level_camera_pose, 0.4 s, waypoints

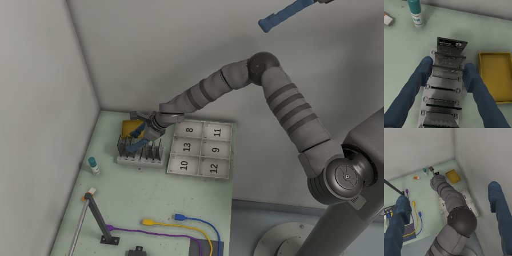R 189 525 758, -70 67 26, 33 -3 95, 124. L -225 1131 794, -62 78 8, 12 0 99, 49. Camera 1246, 0 80 60, 100 0 0
R547631440430567526533497595124 L444783448438578508512500599049

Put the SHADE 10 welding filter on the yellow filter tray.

L445761452437578507518505598041
